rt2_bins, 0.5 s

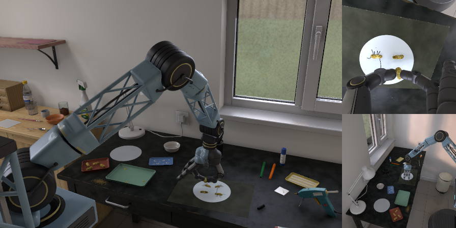R 744 -229 50, -1 10 -100, -23 97 9, 8, tips 0 -18 158, 30 116 165, 0 12 160, -30 107 169. Camera -378 -690 865, 81 45 -37, 48 -88 -3

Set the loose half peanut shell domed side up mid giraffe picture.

0 131 108 113 128 130 133 255 128 128 128 128 128 128 128 128 128 128 128 128
